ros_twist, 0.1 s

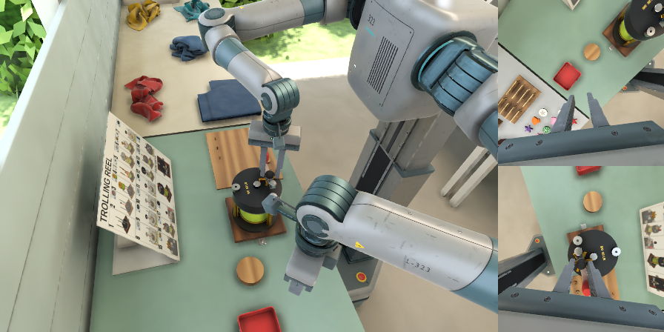R 414 100 214, 0 0 -100, 93 -38 0, 31. L 453 431 265, 0 0 -100, -63 -77 0, 31. Base. Camera 626 639 874, -18 -65 -74, -97 23 3

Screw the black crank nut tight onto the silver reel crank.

right_twist: {linear: {x: 0.003, y: -0.001, z: 0.004}, angular: {x: 0.00, y: 0.00, z: 0.00}}
right_gripper: {position: 0.039}
left_twist: {linear: {x: 0.000, y: 0.000, z: 0.000}, angular: {x: 0.00, y: 0.00, z: 0.00}}
left_gripper: {position: 0.031}
cmd_vel: {linear: {x: 0.000, y: 0.000}, angular: {z: 0.00}}
